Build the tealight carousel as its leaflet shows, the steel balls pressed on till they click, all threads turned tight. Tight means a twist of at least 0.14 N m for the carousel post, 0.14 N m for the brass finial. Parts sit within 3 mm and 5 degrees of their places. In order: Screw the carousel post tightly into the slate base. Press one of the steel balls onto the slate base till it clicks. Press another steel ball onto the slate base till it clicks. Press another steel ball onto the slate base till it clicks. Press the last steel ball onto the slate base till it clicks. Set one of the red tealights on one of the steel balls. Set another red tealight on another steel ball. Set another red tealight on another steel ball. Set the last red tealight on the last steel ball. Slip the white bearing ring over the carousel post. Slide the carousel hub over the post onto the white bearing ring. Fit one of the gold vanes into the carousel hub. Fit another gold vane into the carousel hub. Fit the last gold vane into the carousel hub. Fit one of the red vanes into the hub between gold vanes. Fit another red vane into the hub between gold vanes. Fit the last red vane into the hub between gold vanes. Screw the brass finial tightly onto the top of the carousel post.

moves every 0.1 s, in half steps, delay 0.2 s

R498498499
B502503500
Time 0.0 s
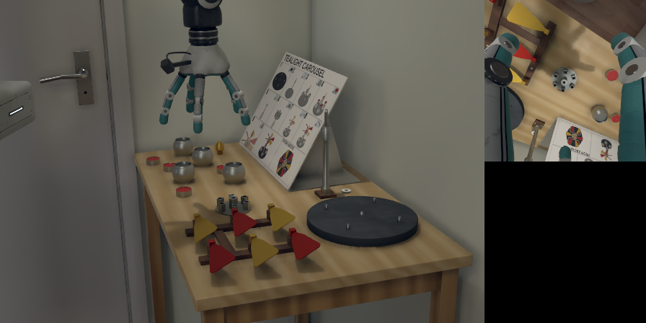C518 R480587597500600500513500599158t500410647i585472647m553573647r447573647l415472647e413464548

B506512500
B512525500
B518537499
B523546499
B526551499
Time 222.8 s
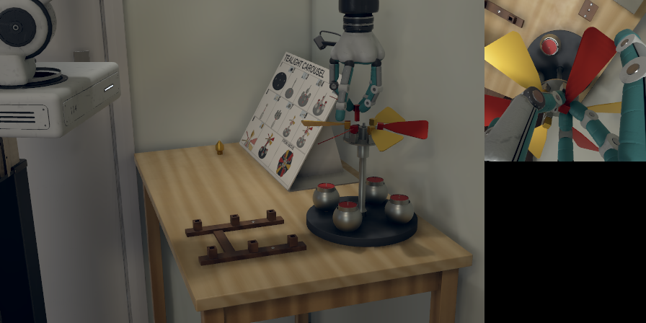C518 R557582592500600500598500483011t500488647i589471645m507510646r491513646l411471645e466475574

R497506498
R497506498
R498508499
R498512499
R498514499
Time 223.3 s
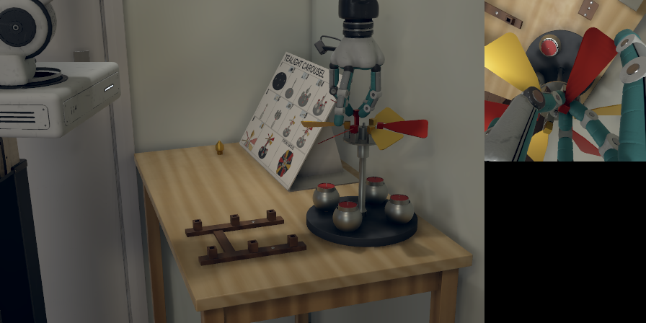C518 R557584591500600500598500481011t500488647i589471645m507509646r491513646l411471645e467476574

R497512498
R497510498
R497508498
R499504497
hold
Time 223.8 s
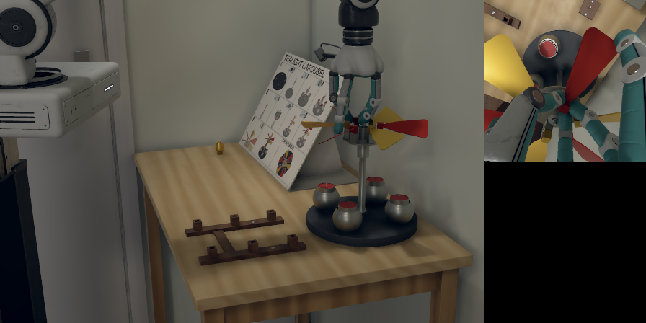C518 R557588591500600500598500481011t500488647i589471645m507509646r491513646l411471645e468478574

hold
R497500498t501508496m495494496r504491495
Rt501507496m496495496r504492495
Rt501508496m495494496r505491495
Rt501507496m496495497r504493496
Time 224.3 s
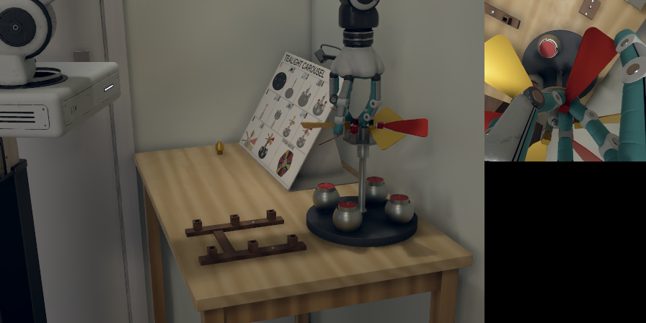C518 R557589591500600500598500481011t500487647i589471645m507509646r491513646l411471645e468478574

Rt500503499m499498499r501498499
Rt500500499m500501500r500501500
Rt500499500m500501500r499501500
Rm500501500
Rt500499500m501501500r499501500
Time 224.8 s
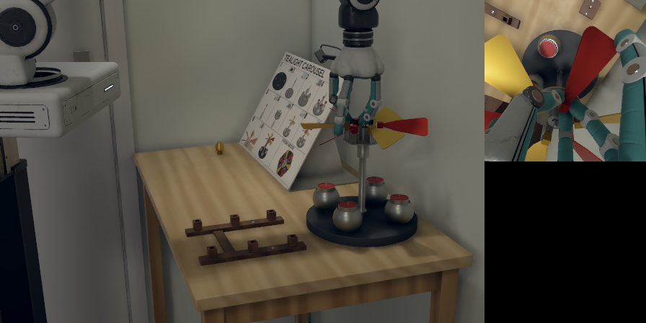C518 R557589591500600500598500481013t500486647i589471645m508510647r490514646l411471645e468478574

Rt500498500m502502500r498502500
Rt500493499i507498496m504505499r497504500l495498497
Ri513496492m503505500l489496494
Rt500496499i518494488r499502500l485495491
R498496499t500499500i515495490r500500501l487496491
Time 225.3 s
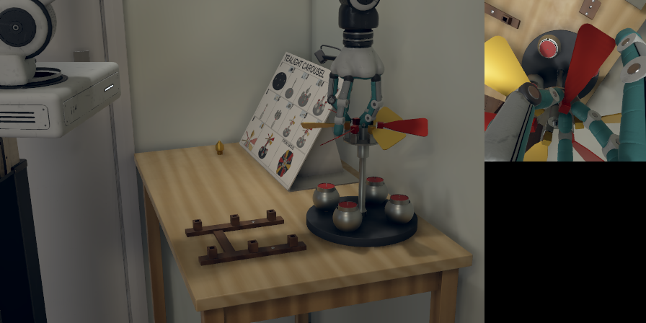C518 R557589591500600500598500481023t500480646i594469642m511514646r488517646l406470643e468478574

R498484499i511496492r500499500l489497492
R498472499i507498495l491497492
R497464498
R497464498l497499497
R497476498i502500498
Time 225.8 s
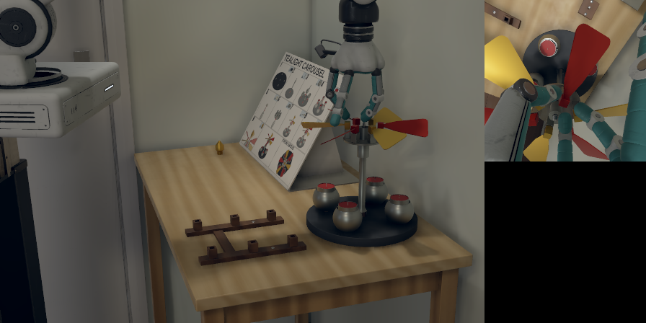C518 R557584591500600500598500481025t500479646i611464631m512516646r488517646l391465632e467476574

hold
Ri503499497
R498498499l496499496
hold
Rt500492503i499500500m505507503r495507503l500500499
Rt500471507i491503507m518525507r483524507l508502506
Rt500447504i481506513m532544504r469543504l518506512
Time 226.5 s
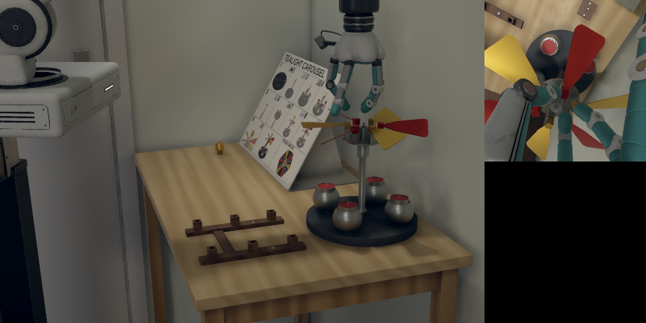C518 R557581591500600500598500481025t500479646i612464630m512516646r487517646l389464631e466475574

Rt500445498i479507512m535548497r466548497l521507511
Rt500461494i485505507m526536493r474536493l515505507
Rt500478494r486519494
hold
hold
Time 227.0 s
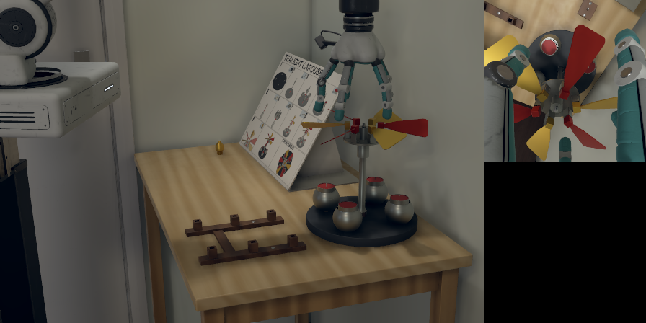C518 R557581591500600500598500481153t500415648i586472647m550569648r450569648l414472647e466475574

Rt500499500
R496496499t500505500i499500500m499499500r501499500l501500500
R490486510500494500500t500509500i496501500m497496500r503496500l504501500
R482478526500484500500t500512500i492502500m495493500r505494500l507502500
R465482551500470500500t500511500i490503500m494492500r506492500l509503500
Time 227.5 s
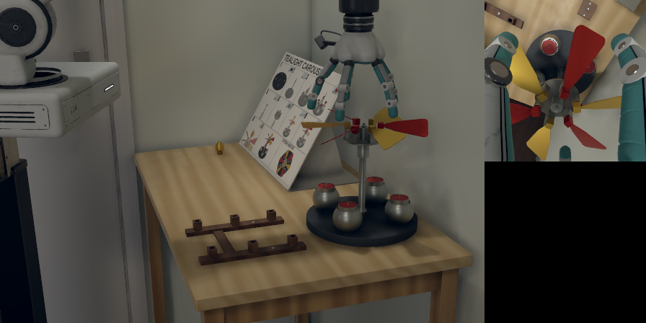C518 R557581592500600500598500482158t500412647i585473647m552572647r448572647l416473647e465474574

R449492574500460500500t500508500i490503500m494491500r506492500l510503500
R441504583500454500500t500506500i490503500m494491500r506491500l510503500
R440514585500452500500t500504500i490503500m494491500r506491500l510503500
R439522582500452500500t500504500i490504500m493491500r506491500l510503500
R440526580500452500500t500505500i490504500m493491500r507491500l510503500
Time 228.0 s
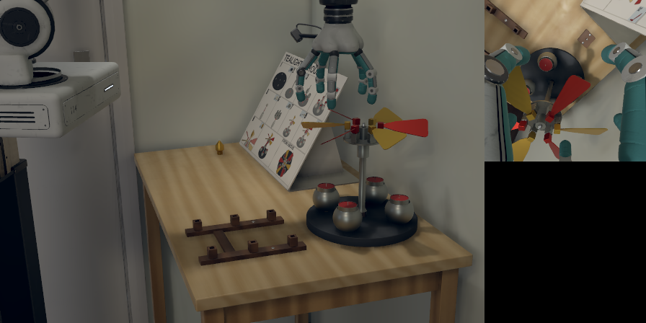C518 R545579609500600500599500515130t500427647i570477647m543559647r457559647l430477647e458470582

R440528580502452501500t500507500i490504500m493491500r507491500l510503500
R440530580502452501500t500508500i489503500m493491500r507491500l510504500
R440532580500452500500t500508500i489503500m493491500r507491500l510504500
R440532580500452500500t500508500i489503500m493490500r507491500l511504500
R440534580502452501500t500508500i489504500m493490500r507491500l511503500
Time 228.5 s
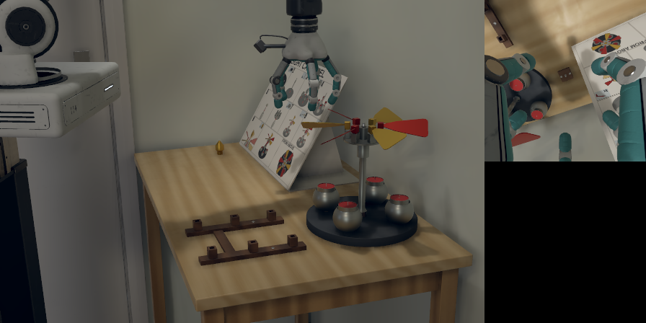C518 R530588632500600499582500557102t500436647i555482647m533546647r467546647l445482647e454470592

R441536579502454501500t500509500i489504500m493490500r507490500l511503500
R441536579503454499500t500509500i489504500m493490500r507490500l511503500
R443534580501452498500t500510500i488504500m493490500r507490500l512504500
R443534580500452500500t500511500i488504500m493490500r507490500l512504500
R443534580502452501500t500511500i489503500m497495500r504495500l512504500
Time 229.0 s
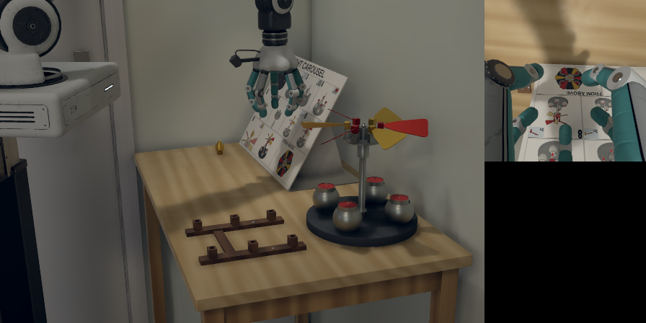C518 R514598654500600500549500587070t500449647i539488647m523532647r477532647l460487647e450474604

R443536580502452501500t500511499i494502499m497495499r504495499l506502499
R443534580500452500500t500511499i496501499m497497499r503496499l505502499
R442534581500452500500t500511500m497497500
R444534583503452499500t500505498i490503496m494493496r505492496l510503496
R445534581503452499500t500499500i499500500m500500501r500499500l501500500
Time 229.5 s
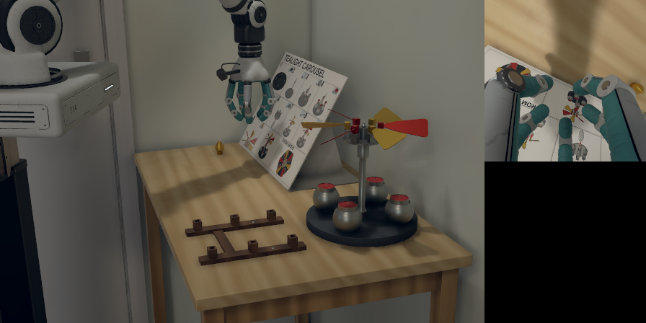C518 R499608677500600499505501600044t500466646i527491647m517523646r484523647l473491647e446483617

R446534582500452500500t500501501m501501501
R446534582500452500500t500502500i498501500m499498500r501498500l502501500
R449536581503454499500t500514494i482506491m489484490r511485491l518506491
R455538573503456499500t500501500i502500501m501501500r499501501l499500501
R464540563502462501500t500501500i500501500m500499500r501500500l501500500
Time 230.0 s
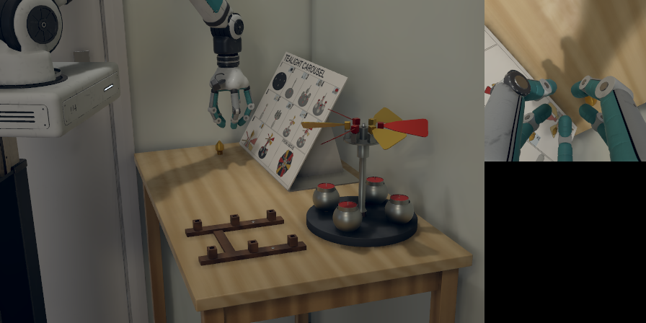C518 R485618700500600499461501592035t500471646i523493645m514520646r486519645l477493645e441496630

R478540539502476501500t500495504i511496505m507509505r493509505l489496505
R491538513
R497522501t500499501
R498506499m501502501r499502501
Rl499500500
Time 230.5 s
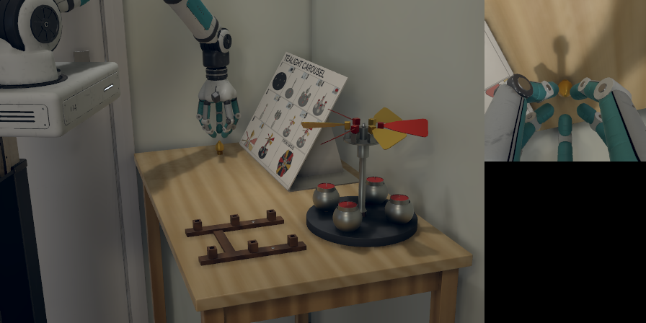C518 R478629711500600500440500580036t500473647i524492646m515520646r485520646l476492646e439508636

hold
R499500497
R499516497
R497534498
R497540498
R498532499
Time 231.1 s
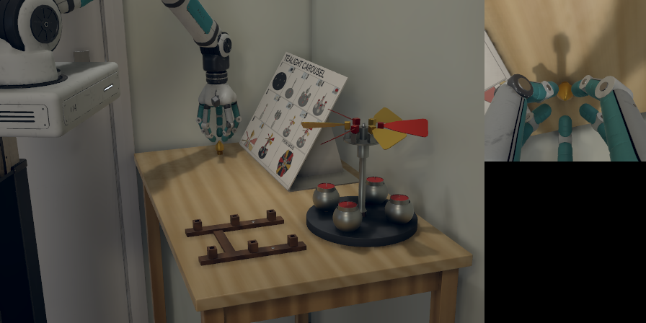C518 R478632711500600500441500581038t500473646i525492647m516522647r484522647l475492647e440511637

R499516497
R499504497
hold
hold
Rt500501500i499501500m499499500r501498500l501500500
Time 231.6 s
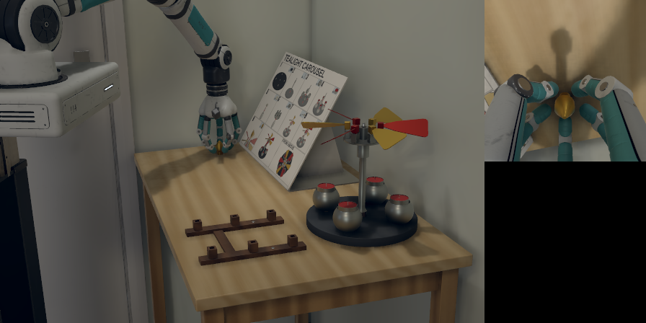C518 R478638711500600500441500581038t500473646i525492647m516522647r484522647l475492647e440515638

Rt500505500i495502500m497496500r503496500l504502500
Rr503495500
Rt500505500i495502500m497496500r503495500l505502500
Rt500505500i495502500m497496500r504495500l505501500
Rt500505500i495502500m497496500r504495500l505501500
Rt500505500i495502500m497495500r504495500l505501500
Rt500499500i499500500m496495500r501499499l501500500
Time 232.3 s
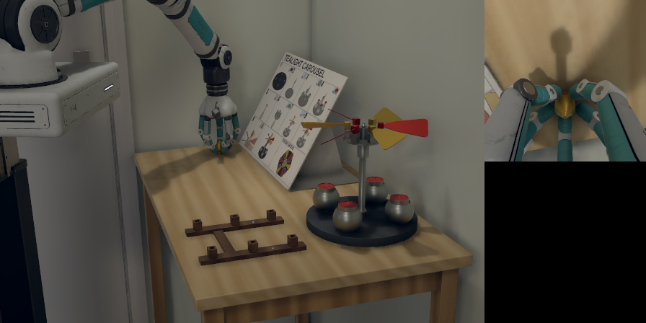C518 R478638711500600500441500581024t500480647i519494647m512516647r488516647l480494647e440515638

Rt500503498i495501497m497496497r504495496l504501497
Rt500507496i489503494m494492494r507490493l510503494
Rt500512494i485505491m492489491r510486491l515505492
Rt500512494i485505491
R499496497
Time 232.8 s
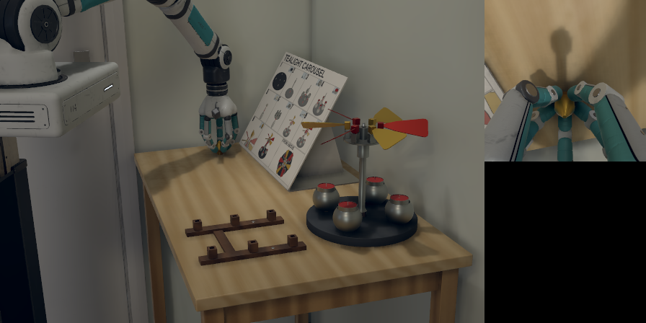C518 R478638711500600500441500581020t500481647i517494647m510514647r489514647l482494646e440515638

R499480494m492489493
R502458489l514505492
R517442468500496500500
R530436443498490499500
R539436425500486500500
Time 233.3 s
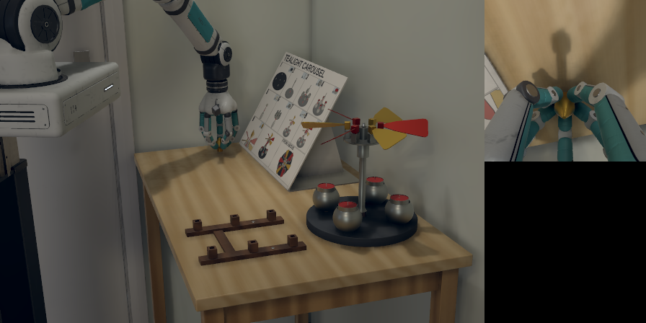C518 R479633710500600500440500580019t500482646i517495646m510514646r490514647l482494646e441507635

R541438419500482500500
R544442414500482500500
R544444414498484499500
R543448413498484499500
R544448414499482502500
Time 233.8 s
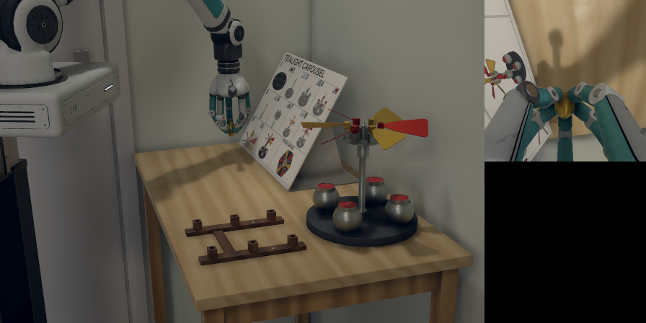C518 R489618691500600501430500572019t500482646i517495646m510514646r490514647l482494646e444491625

R545448412499482502500
R545448412498482499500
R545450412498482499500i486504492l515504492
R545450412498484499500
R545452412500484500500
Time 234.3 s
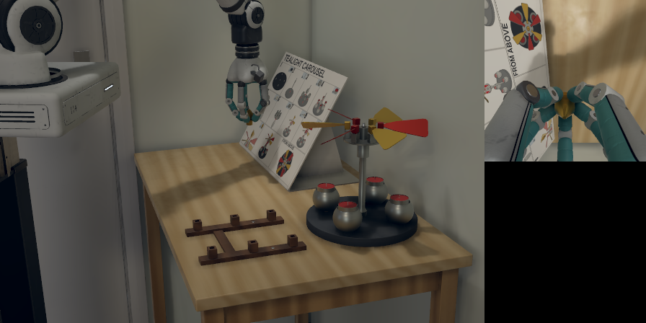C518 R503603666500600500419500558019t500482646i517495646m510514646r490514647l482494646e448474607

R547452413500482500500
R550454413498482499500
R551456411497484501500
R549458410497484501500
R551458411500482500500
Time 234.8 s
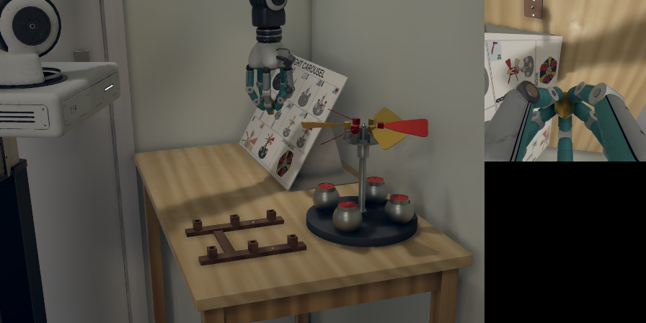C518 R517591642500600500410500544019t500482646i517495646m510514646r490514647l483494646e449467594

R553460412500482500500
R554462414498484499500
R554464414498484499500
R555466412500482500500
R558470411500482500500
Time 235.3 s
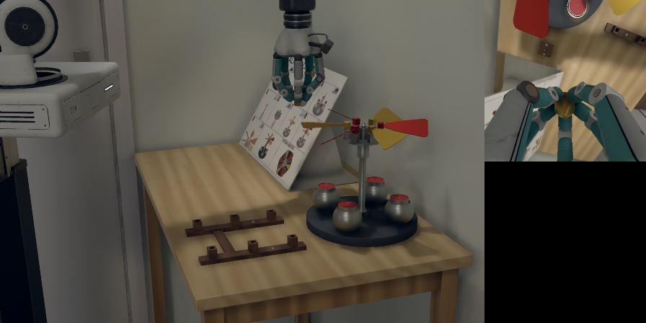C518 R532581619500600500404500529019t500482646i517495646m510514646r490514647l483494646e452465582

R560474413498484499500
R563478412498484499500
R563484415498484499500
R560494423501488498500r508486492l515503492
R554500435501494498500
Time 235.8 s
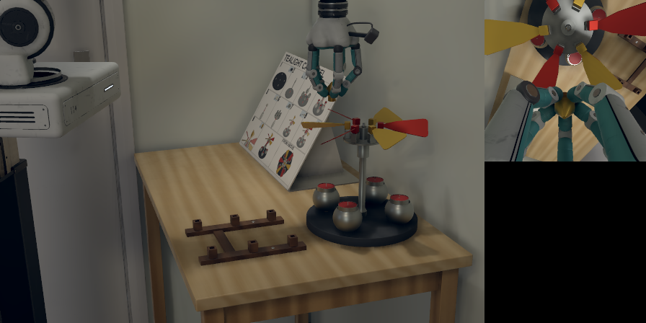C518 R549574595500600500401500514019t500482646i517495646m510514646r490514647l483494646e460469573

R534512458
R514520480498500499500
R502514494
hold
hold
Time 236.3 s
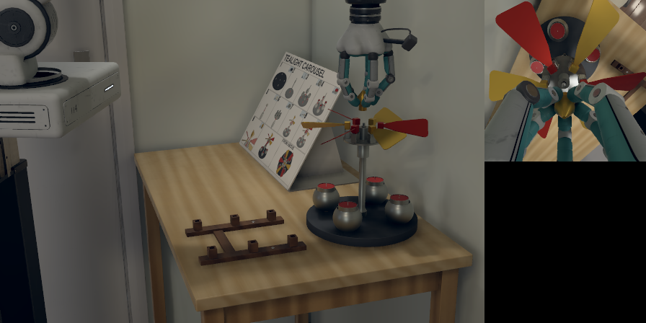C518 R559577583500600500400500509019t500481646i517495646m510514646r489514647l483494646e465474570

hold
R498498499
R498504499
R499516502i486503493l515505492
R499522502
R500516500
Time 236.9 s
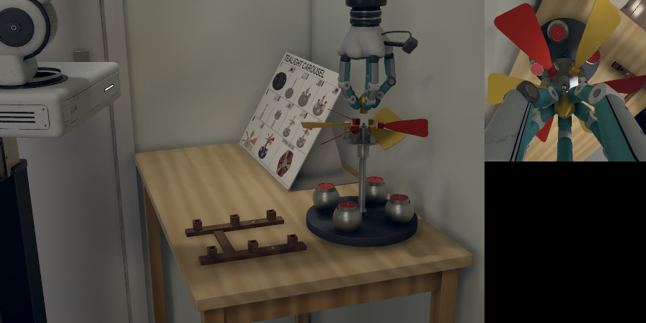C518 R559579583500600500400500509019t500481646i517495646m510514646r489514647l483494646e466475570

R498510499
R497506498
R497506498
R497504498
R497504498
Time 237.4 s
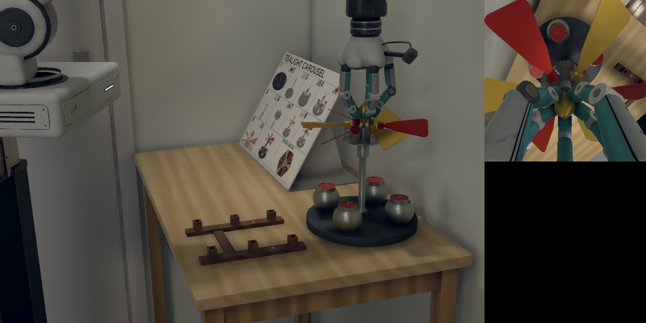C518 R559583584500600500400500509019t500481647i517494647m510514646r489514647l483494646e467476570

hold
hold
R498500499500542500500
R498500499500586500500
R498500499500604500500
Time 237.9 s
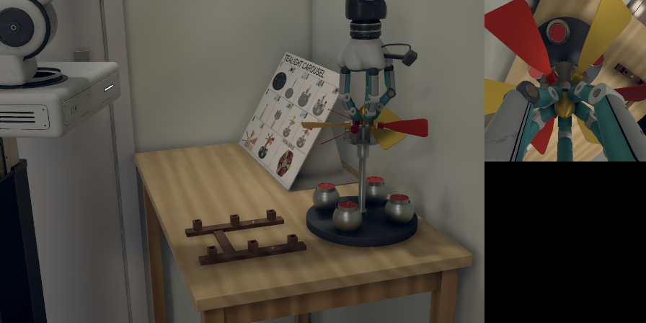C518 R559584583500600500402500521019t500481647i517494647m511514646r490514647l483494646e468477570

R497500498500606500500
R497500498500606500500
R497500498500606500500i485504492m491490493l515503492
R497500498502606501500
R497500498503606499500
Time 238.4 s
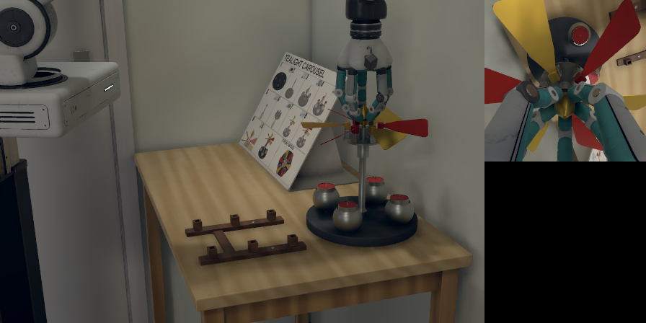C518 R559584584500600500463501593019t500482646i517494647m511514646r490514647l483494646e468477571

R497500498500606500500
R497500498500604500500
R497500498500604500500
R497500498500604500500
R497498498502604501500
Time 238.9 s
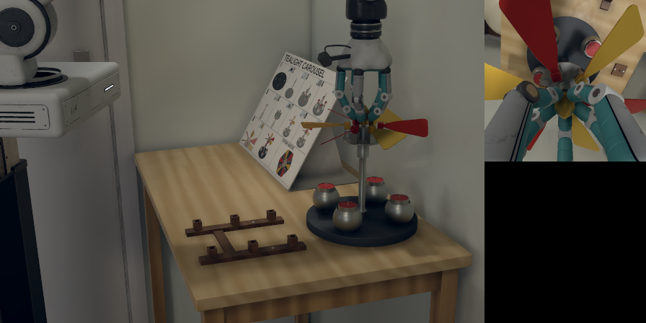C518 R559584584501600500548500588019t500482646i517494647m510514646r490514647l483494646e468477570

R497498498502606501500
R497498498500606500500
R497498498500604500500
R497498498500604500500
R497498498500604500500
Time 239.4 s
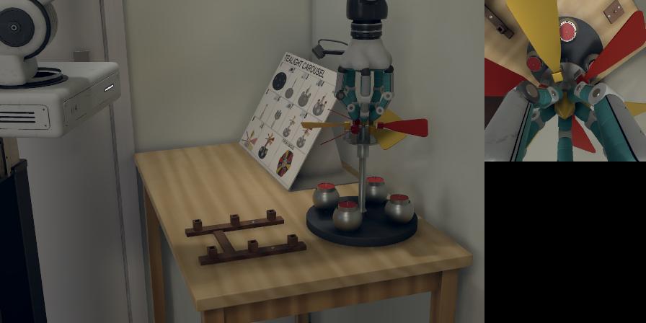C518 R560584583500600500600500509019t500482646i517494647m510514646r490514647l483494646e468477570

R496498499501604498500
R496498499501604498500
R497498498500606500500
R497498498500606500500
R496498499501604498500
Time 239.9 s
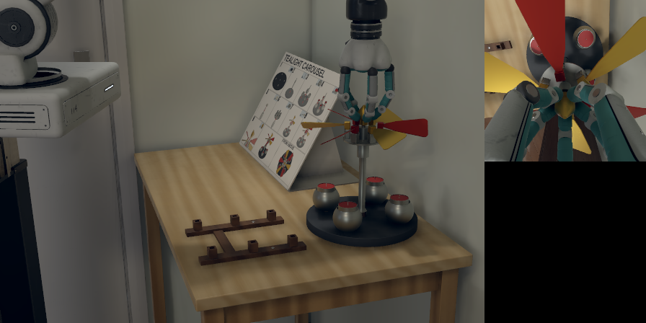C518 R560584583500600500555500416019t500482646i517494647m510514646r490514647l483494646e468477570

R496498499501604498500
R496498499502604501500
R497498501502604501500
R498498499500604500500
R497498498500604500500
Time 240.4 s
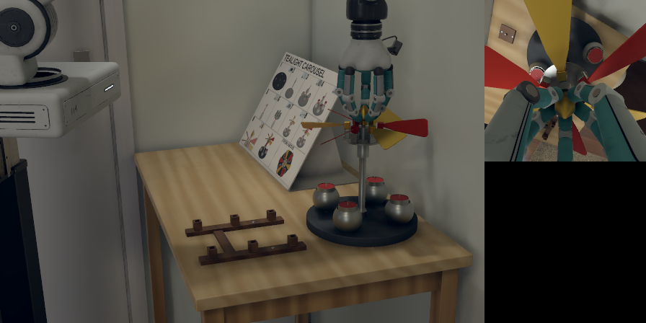C518 R559584583500600500461500408019t500482646i517494647m511514646r490514647l483494646e468477570

R497498501501606498500
R498498499501598498500
R498498499500560500500
R498498499500522500500
hold
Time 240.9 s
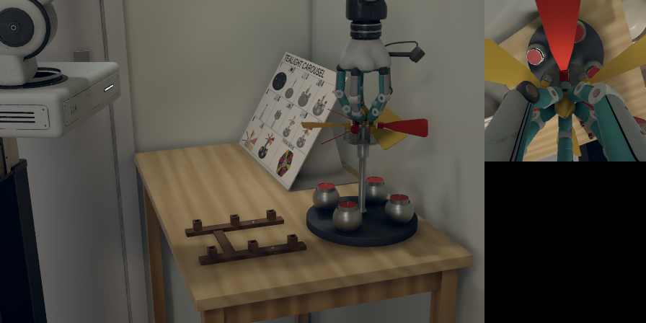C518 R559584583500600500405500468019t500482646i517494647m511514646r490514647l483494646e468477570

hold
R498498499500498500500t500509495i489504494m494492495r505489494l512502494
R498498499500496500500t500503498i496501498m498497498r502496498l504501498
R497498498500494500500t500499500i500499500m500501500r500501500l499500500
Ri500499500
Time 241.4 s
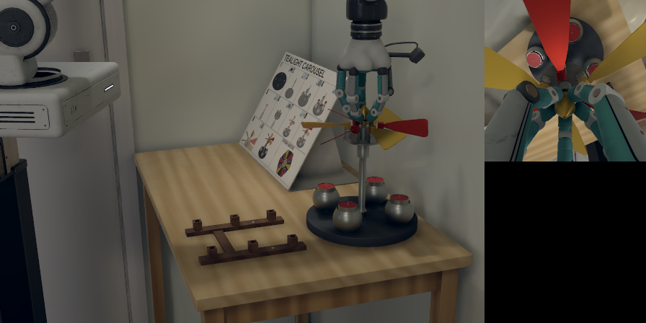C518 R559584583500600500405500468020t500481646i517494647m511514647r489514647l483494646e468477570

R498498499500496500500t500499500i501500500m500501500r500501500
R498498499500488500500i501500500m501501500r499501500l499500500
R497498498500454500500t500497500i503499500m502502500r498502500l497499500
R497498498500416500500i503498499m503503499r498503499l496499499
R498498499500398500500l498499500
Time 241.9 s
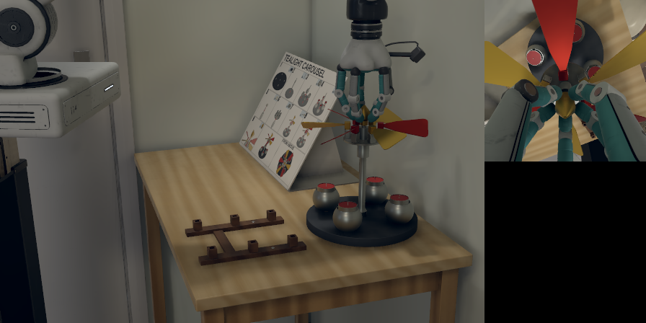C518 R559584583500600500412500452025t500479647i520494647m512516647r488516648l480494647e468477570

R498498499501396498500m501502500r498502500
R497498498501396498500i501500500r499501500
R497496498500396500500
R498498499500396500500
R498498499500396500500
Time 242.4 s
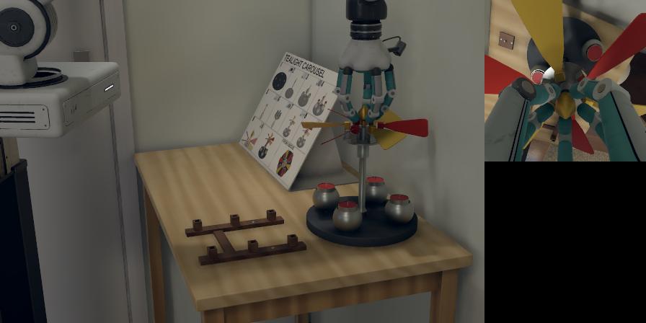C518 R559584583500600500489500401031t500477647i522492646m514519647r486519647l478493647e468477570

R497498498500396500500l499500500
R497498498500396500500
R497498498500396500500
R498498499500396500500
R498498499500394500500
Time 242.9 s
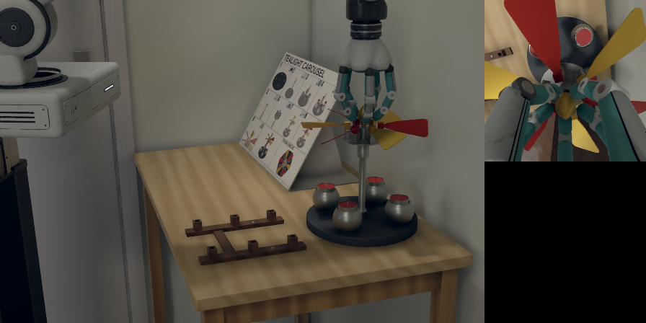C518 R559584583500600500576500435031t500477647i522493646m514519647r486519647l477493647e468477570

R498498499500394500500
R497496498500396500500
R497496498500396500500
R497498498500396500500
R498498499500396500500
